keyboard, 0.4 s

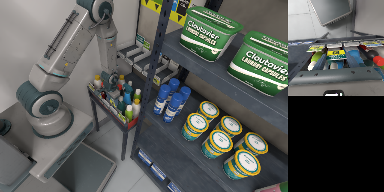R -94 781 626, 5 100 6, -72 -1 70, 64. Base. Camera 1000, 11 75 66, 99 -14 0

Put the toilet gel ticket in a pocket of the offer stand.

> a14 r80 w49 k1 q1 j3 x10
